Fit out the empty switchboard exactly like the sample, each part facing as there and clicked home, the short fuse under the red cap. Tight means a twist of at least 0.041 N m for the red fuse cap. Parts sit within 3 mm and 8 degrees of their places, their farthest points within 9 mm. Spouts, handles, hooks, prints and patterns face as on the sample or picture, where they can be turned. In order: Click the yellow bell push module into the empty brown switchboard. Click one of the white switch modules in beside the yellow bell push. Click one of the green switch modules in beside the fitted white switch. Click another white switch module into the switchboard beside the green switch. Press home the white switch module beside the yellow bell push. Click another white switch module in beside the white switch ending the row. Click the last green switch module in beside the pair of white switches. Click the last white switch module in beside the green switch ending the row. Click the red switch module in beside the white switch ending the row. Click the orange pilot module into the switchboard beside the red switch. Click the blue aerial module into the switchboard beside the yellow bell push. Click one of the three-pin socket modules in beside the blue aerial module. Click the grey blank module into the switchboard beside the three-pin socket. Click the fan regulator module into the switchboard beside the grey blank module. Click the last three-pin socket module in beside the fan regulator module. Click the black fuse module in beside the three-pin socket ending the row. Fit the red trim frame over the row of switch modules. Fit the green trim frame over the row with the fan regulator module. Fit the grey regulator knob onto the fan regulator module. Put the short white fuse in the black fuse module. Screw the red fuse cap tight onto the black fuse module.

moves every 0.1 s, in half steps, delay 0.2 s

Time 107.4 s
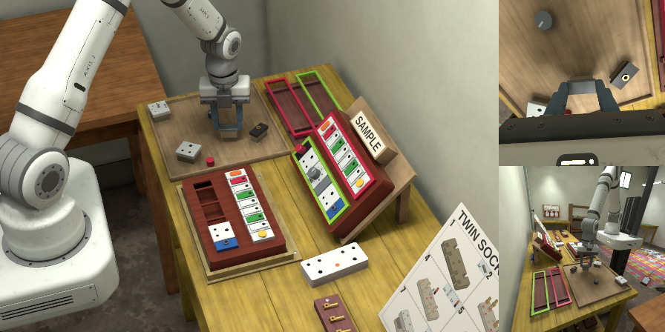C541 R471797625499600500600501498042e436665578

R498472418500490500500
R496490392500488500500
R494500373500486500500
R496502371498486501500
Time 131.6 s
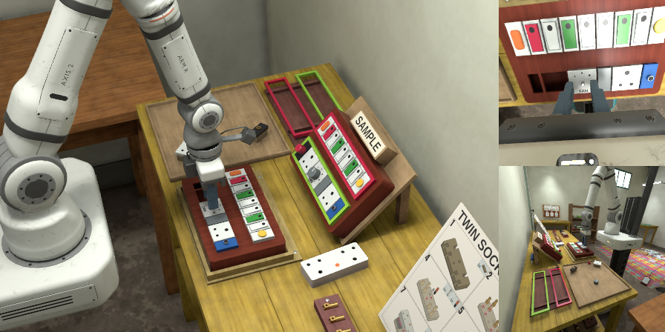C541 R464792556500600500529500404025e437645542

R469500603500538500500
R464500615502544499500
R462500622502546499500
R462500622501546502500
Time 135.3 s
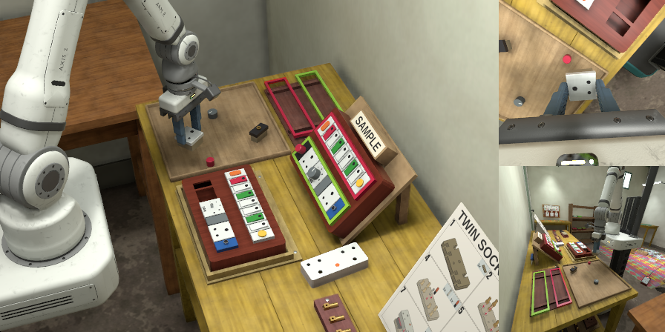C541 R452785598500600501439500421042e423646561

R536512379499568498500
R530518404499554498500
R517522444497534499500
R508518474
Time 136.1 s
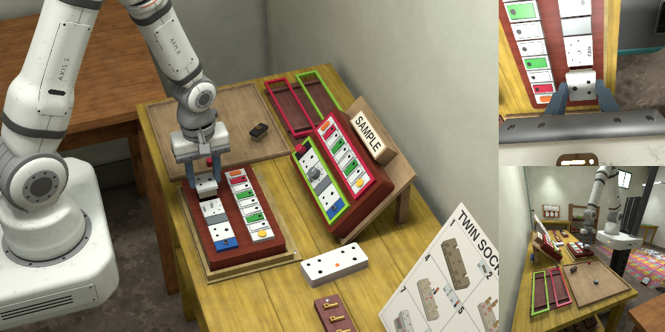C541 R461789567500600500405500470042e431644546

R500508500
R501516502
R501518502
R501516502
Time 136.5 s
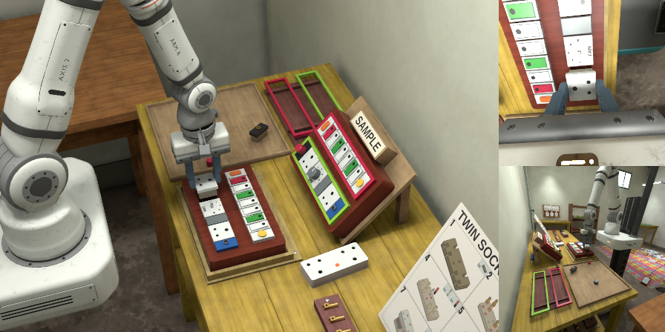C541 R461790567500600500405500470042e432644546

R500518500
R499522498
R500530500
R500532500
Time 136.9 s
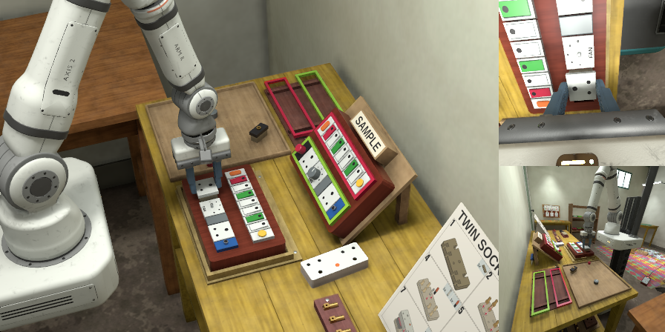C541 R461793567500600500405500470042e435646548

R500524500
hold
hold
R500520500
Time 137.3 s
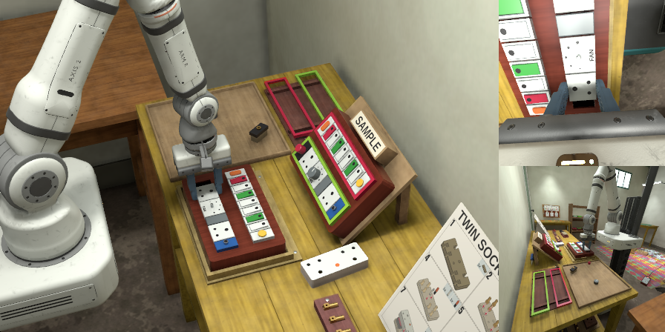C541 R461797567500600500405500470042e438649551

R500530500
R500532500
hold
R500514500
R500502500500500500510
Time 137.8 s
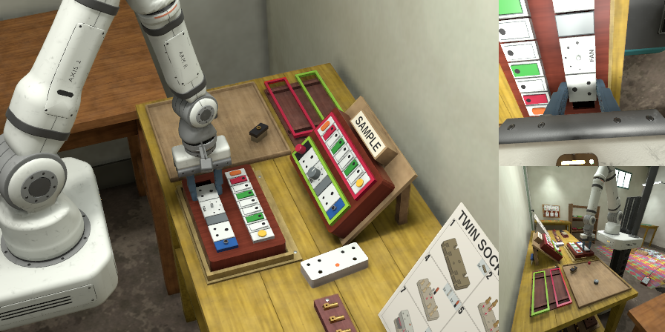C541 R461798567500600500405500470043e439650552

R500498500500500500508
hold
hold
R500498500
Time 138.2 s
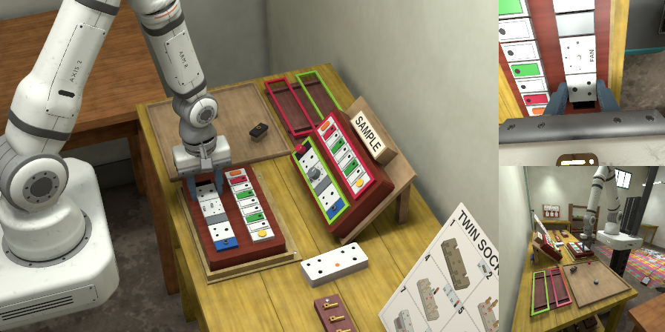C541 R461798567500600500405500470049e438650551

R500488500
R500476500
R502464506
R507462515500496500509
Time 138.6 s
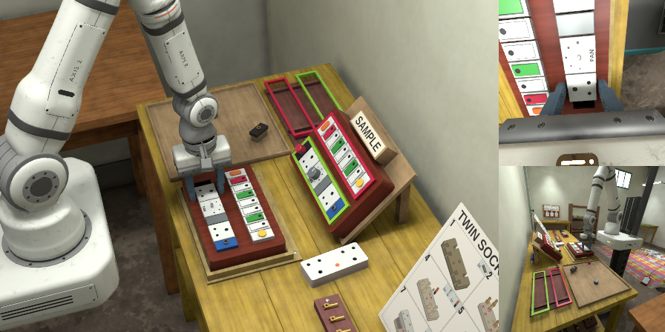C541 R461797567500600500405500470050e438649551

R522474548500486500500
R537490580500476500500
R551500612499468503500
R558500624500464500500
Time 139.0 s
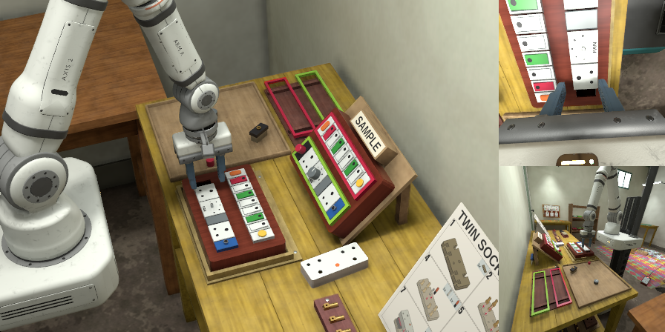C541 R463790571500600500406500467052e433646549

R559498630500462500500
R558498631502462499500
R560500632500462500500
R558506626502464499500
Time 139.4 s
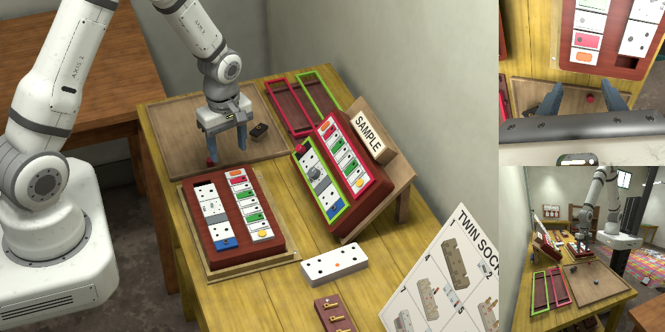C541 R474790594500600499416500445059e437653560

R551518610502468499500
R539532586502476499500
R523532551502486499500
R509524522502494499500
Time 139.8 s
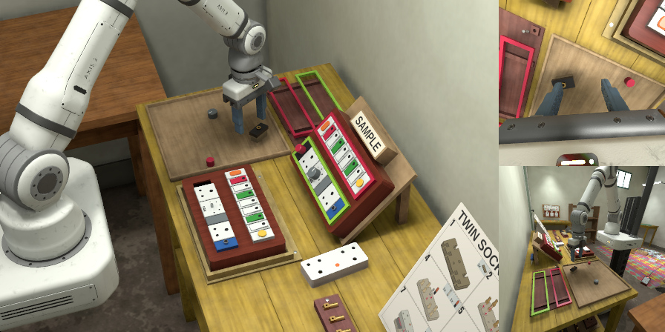C541 R485792619500600500432499426059e442664572

hold
R499504498
R499502498500500500500
hold
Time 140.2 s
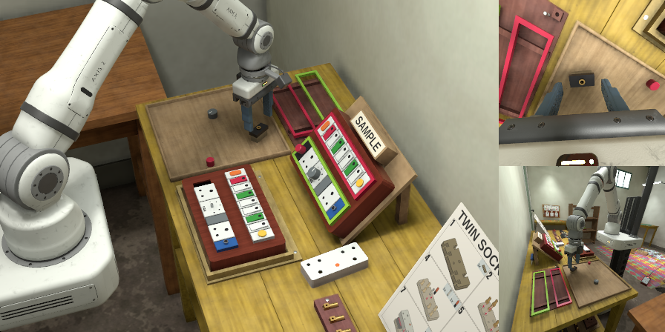C541 R488797626500600500437500422059e445671577

R500498500
hold
R500504500
R500516500
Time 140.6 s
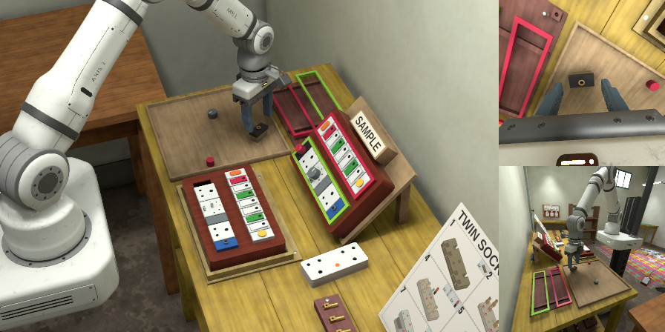C541 R489797626500600500437500422059e445671577

R500524500
R501524502
R501518502
R500512500
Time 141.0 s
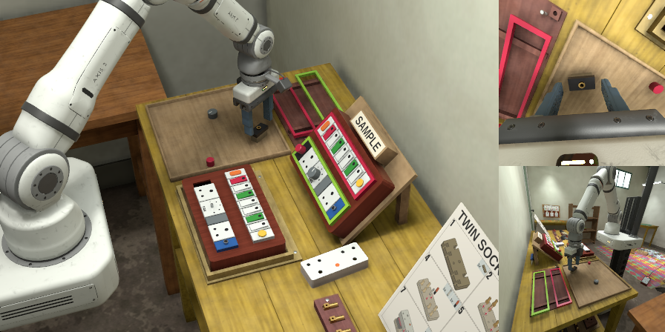C541 R489800626499600500437500422059e446673578

R500506500500500500460
R500502500500500500460
R500500500500500500460
hold
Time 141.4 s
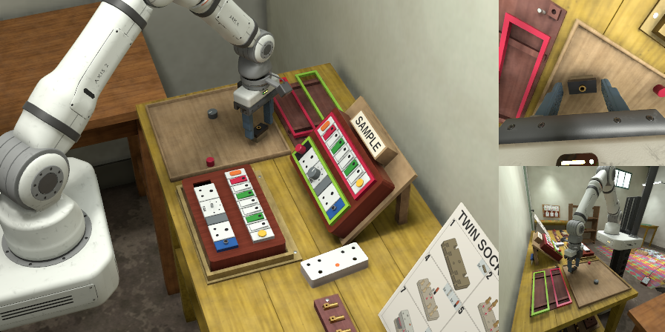C541 R489803626500600500437500422059e447674579

R500498500500500500460
R499498498500500500490
R500500500500500500490
R500500500500500500490
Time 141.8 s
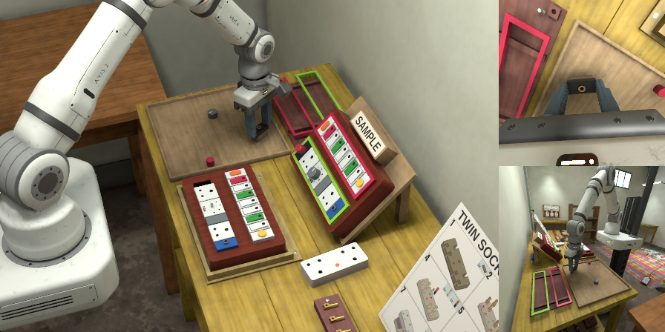C541 R489802626499600500437500422042e447674579

R500494500
R497480499
R497456499
R497426499
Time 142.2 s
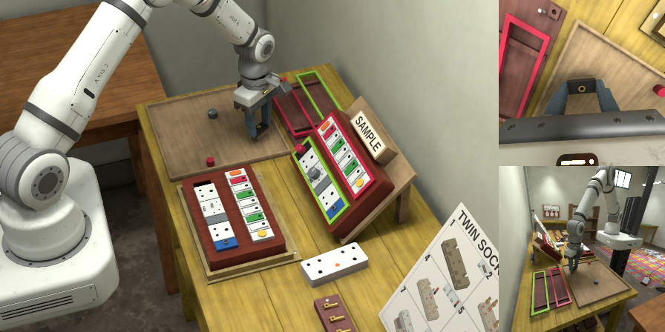C541 R489802626499600500437500422042e447674579

R494416489500504500500
R482430470500510500500
R465458440500520500500
R447482408500530500500
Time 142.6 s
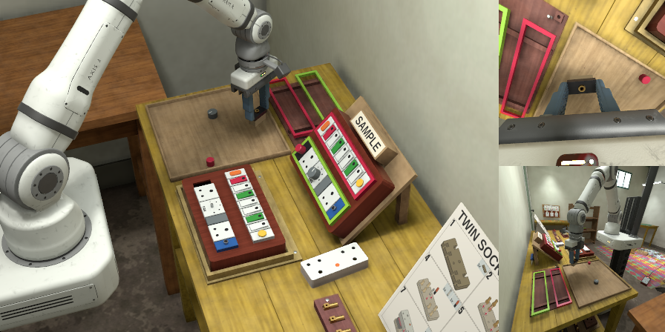C541 R488788625500600500436500423042e443667575

R432496383498538501500
R425500375498542501500
R425500375498544501500
R425502375500544500500
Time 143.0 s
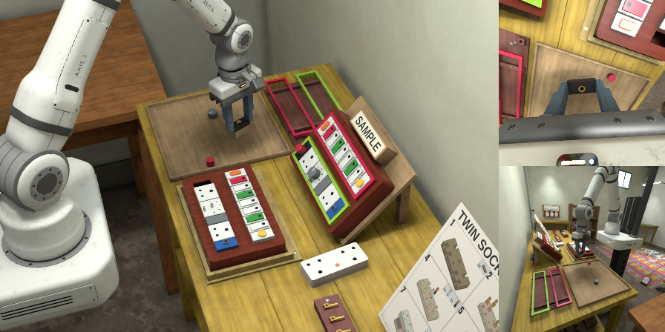C541 R477785606500600500421500438042e436655565

R433508385501540502500
R443516403499532503500
R462520435498522501500
R481520466
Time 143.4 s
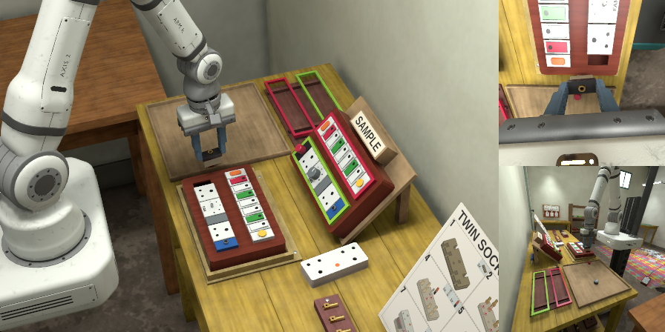C541 R462785583500600501407500464042e429645552

R494514489500504500500
hold
hold
hold
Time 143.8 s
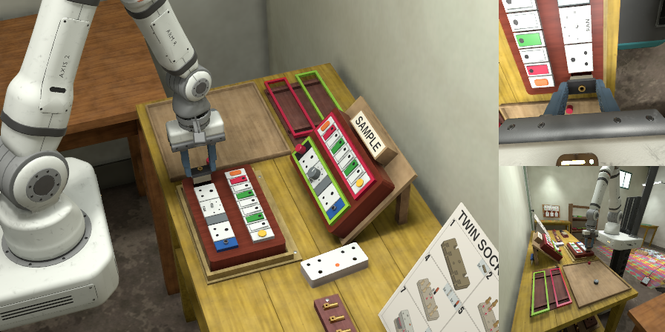C541 R458789576500600500404500471042e429645550

R500506500
R500514500
R500518500
R500516500
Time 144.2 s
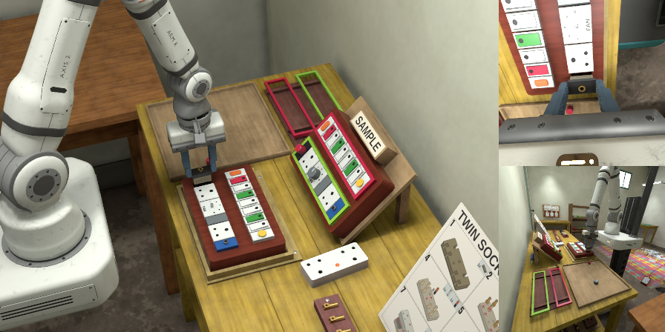C541 R458790576500600500404500471042e430645551

R500518500
R500522500
R500530500
R500534500
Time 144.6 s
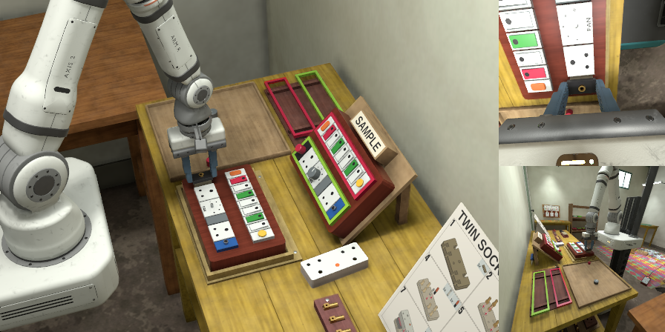C541 R458793576500600500404500471042e432647553

R501524502
hold
hold
R500522500
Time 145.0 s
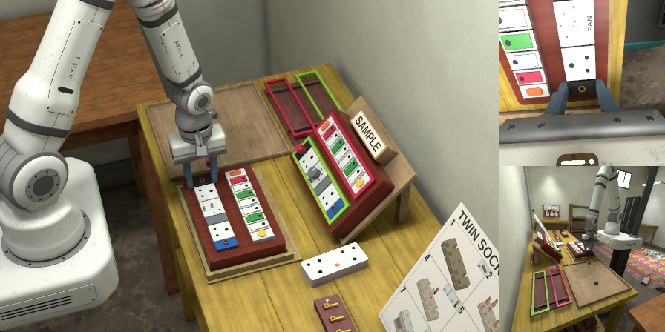C541 R458797576500600500404500471042e436650556

R500528500
R500530500
hold
R500512500498500501500
R500500500498500501510
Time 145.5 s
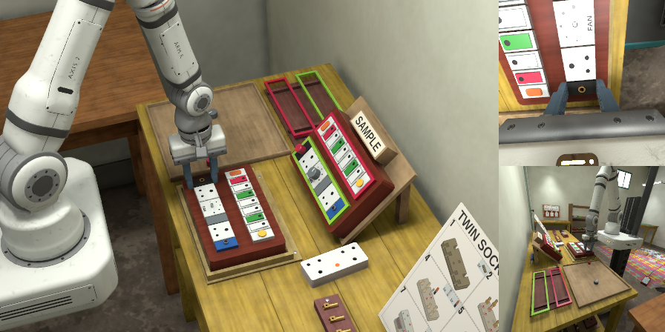C541 R458797576500600501404500471043e436650556

R500498500498500501508
hold
hold
R500496500
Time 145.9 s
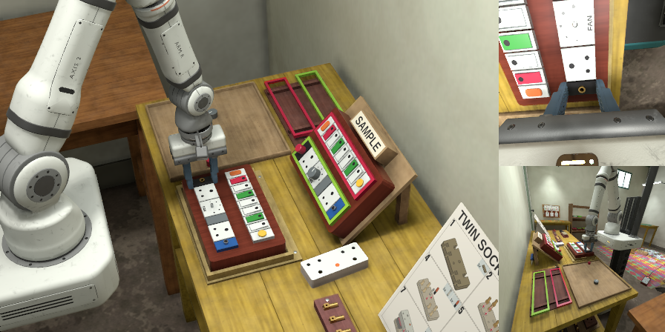C541 R458797576500600500404500471043e435650556

R500486500
R500476500
R500466506
R504466518500500500519
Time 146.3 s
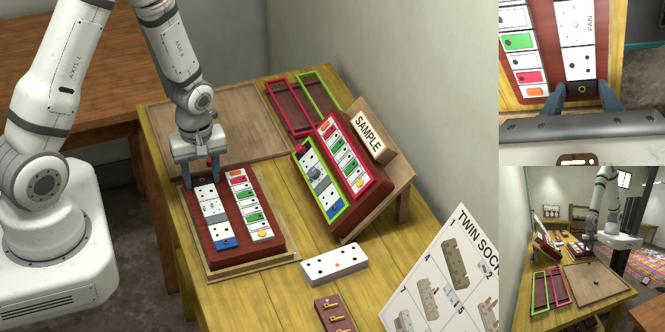C541 R459796576500600500404500470050e435649555

R510476549
R519490584
R534498615
R544500629
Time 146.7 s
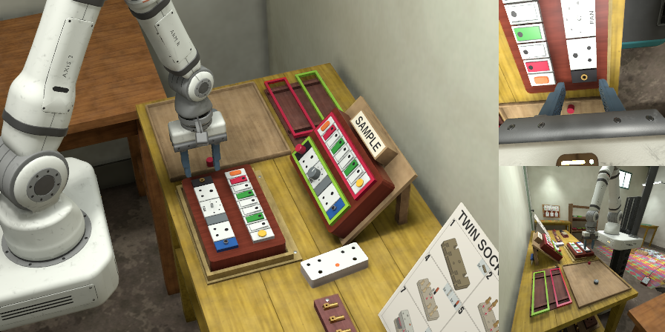C541 R459790580500600500404500471057e431647554

R553498630
R559500628
R568500623
R577500618
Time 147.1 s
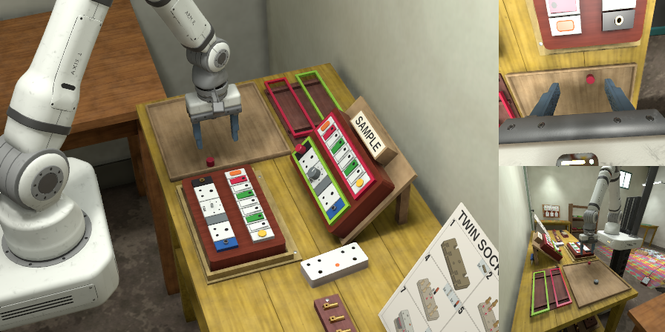C541 R468790604500600499404499470069e433654565

R585498613
R591500609
R595504604
R599512596
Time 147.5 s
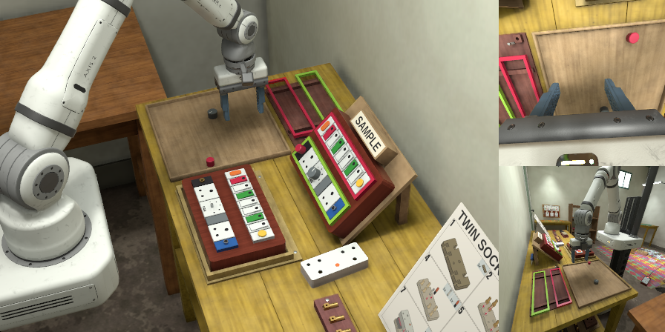C541 R483790628499600499404499470069e440666576

R589530580
R572546560
R545544534
R521528514
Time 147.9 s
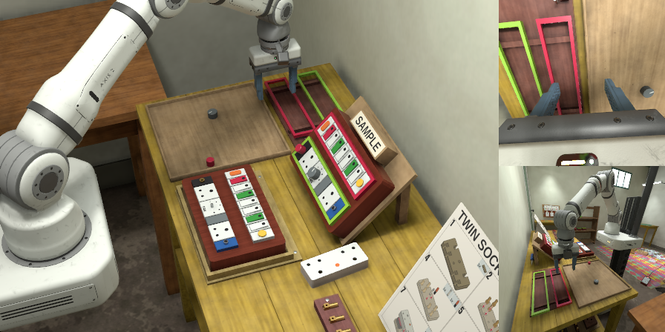C541 R501793647499600499404499471069e450686586

R505512503
hold
hold
hold
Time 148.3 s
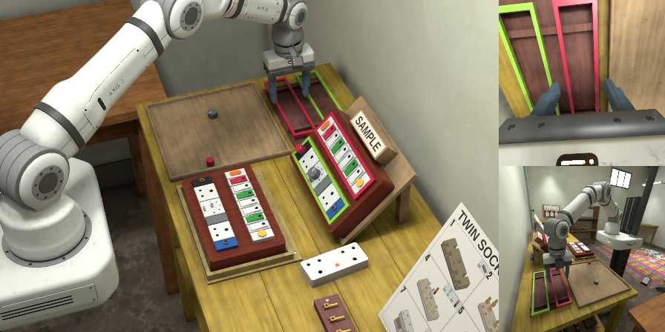C541 R507799651499600500404499471069e453697589

hold
hold
R500512500
R500524500
R500530500
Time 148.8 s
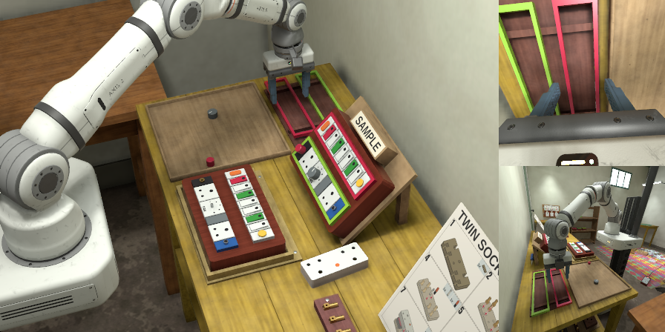C541 R507800651500600500404500470069e453697589

R500524500
R500516500
R500508500500500500493
hold
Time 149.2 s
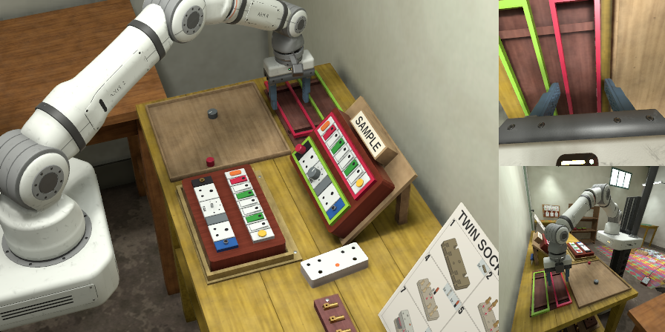C541 R507805651500600500404499470069e454700590

hold
R500500500500500500493
R500500500500500500493
R500500500500500500493
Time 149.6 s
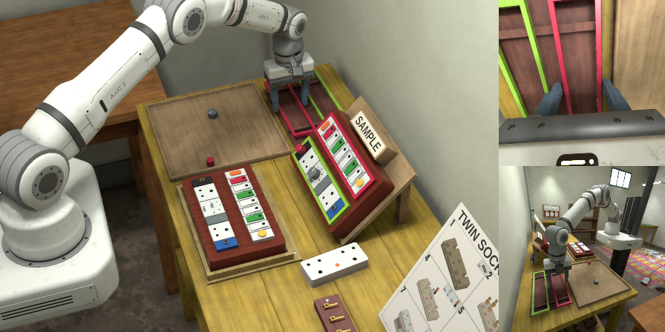C541 R507806651499600500404499470062e454701590

R500500500500500500493
hold
R498498501500500500493
R497486499500500500504
R497470499
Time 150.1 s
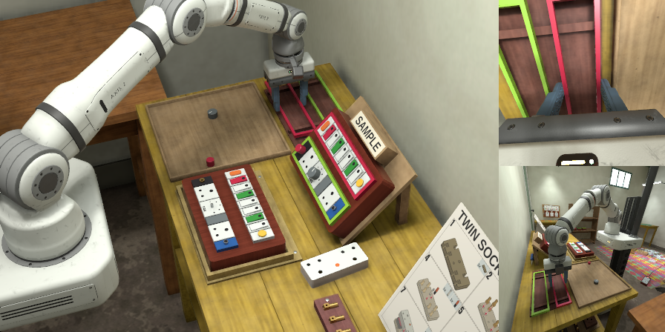C541 R507806651499600500404499470056e454701590

R499440498
R492420496
R467426490
R438452478
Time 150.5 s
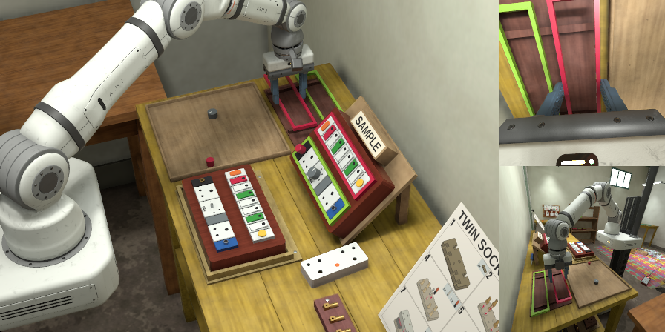C541 R507798651500600500404500470056e453697589

R411480460500500500500
R398494439
R397500418
R411500401
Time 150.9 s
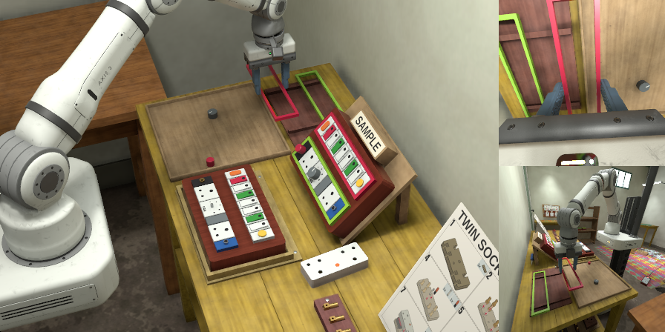C541 R494790646500600500404500471056e446682585

R432500388
R449500378
R468500370
R484500366
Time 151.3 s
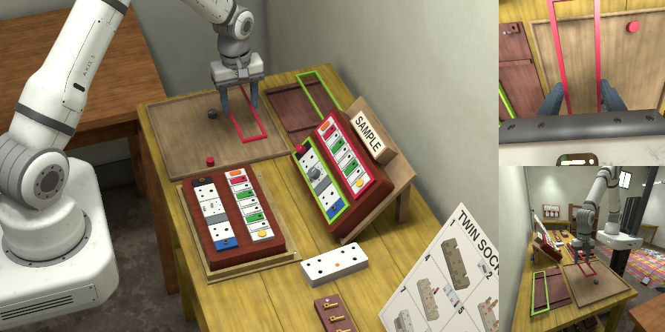C541 R477790626500600500404500471056e438665576

R498500366
R507500367
R517500366
R523500366
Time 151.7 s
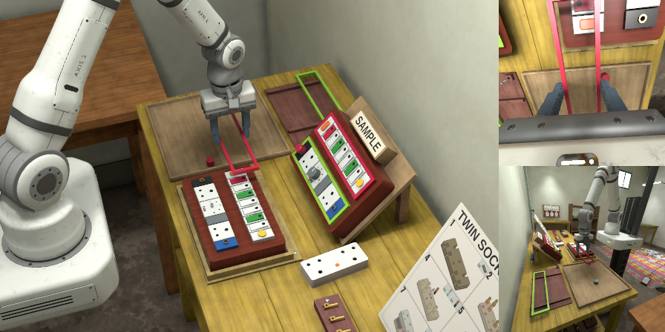C541 R474790600500600500404500471056e436654564

R530500368
R533500376
R532500393
R529502415
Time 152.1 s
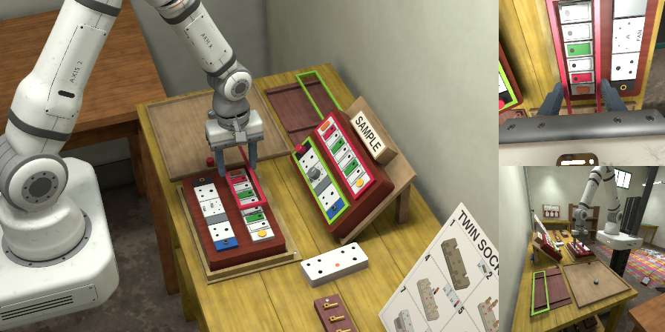C541 R478789573499600501404500471056e439649550

R519506449
R510512478
R503514497
R501512502
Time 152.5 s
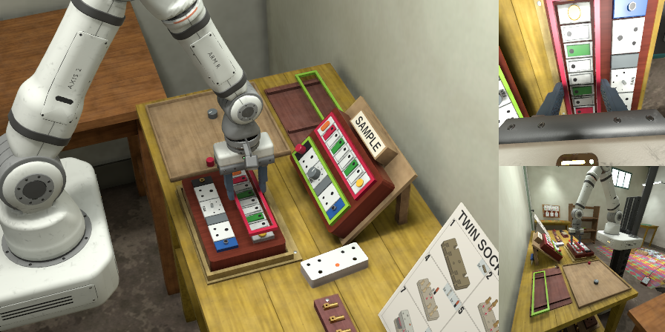C541 R483790559499600500404499471056e443649541

R501506502
R500502500
hold
hold
